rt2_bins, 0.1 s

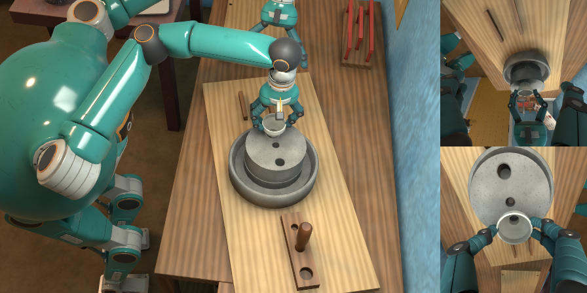R 541 -61 992, -1 1 -100, -100 7 1, 52, tips 0 -35 145, 12 34 147, -12 35 147. L 549 106 1047, -17 -44 -88, 93 -36 0, 126, tips 0 87 138, 12 -85 140, -12 -85 140. Base. Camera 361 -799 1960, 3 57 -82, 100 -7 -1

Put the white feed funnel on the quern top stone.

0 128 128 128 128 128 128 145 128 127 128 128 130 128 128 130 128 128 128 128 128 128 128 0 128 128 128 128 128 128 128 128 128 128 128 128
